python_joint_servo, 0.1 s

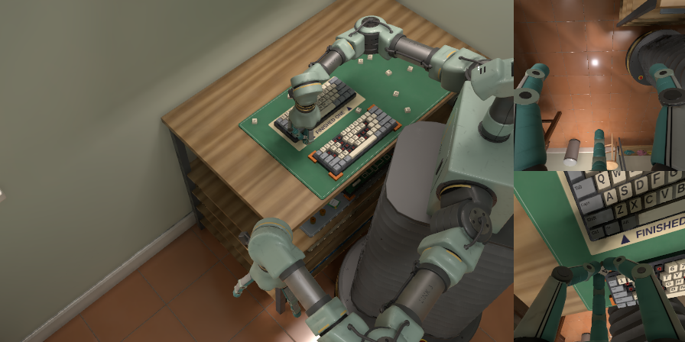R joints 78 30 -84 101 -137 112 20, 490 -123 69, 0 0 -100, -97 -23 0, 9, tips 0 -6 146, 14 7 146, -13 7 146. L joints 120 74 -105 108 -122 126 -100, 403 434 245, 0 0 -100, 0 -100 0, 142, tips 0 82 147, 71 -41 147, -71 -41 147. Torso joints 343. Base. Camera 257 825 1386, 21 -50 -84, -94 -34 -4
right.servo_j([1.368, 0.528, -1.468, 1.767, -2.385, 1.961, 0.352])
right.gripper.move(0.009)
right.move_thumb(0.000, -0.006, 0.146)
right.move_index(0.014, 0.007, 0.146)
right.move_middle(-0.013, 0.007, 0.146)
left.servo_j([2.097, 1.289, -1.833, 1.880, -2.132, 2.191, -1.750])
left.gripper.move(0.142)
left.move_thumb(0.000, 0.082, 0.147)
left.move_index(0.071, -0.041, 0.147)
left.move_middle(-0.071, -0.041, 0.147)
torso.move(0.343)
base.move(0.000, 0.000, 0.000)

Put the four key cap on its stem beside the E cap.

right.servo_j([1.411, 0.567, -1.540, 1.848, -2.325, 1.892, 0.031])
right.gripper.move(0.000)
right.move_thumb(0.000, -0.003, 0.144)
right.move_index(0.007, 0.004, 0.143)
right.move_middle(-0.007, 0.004, 0.143)
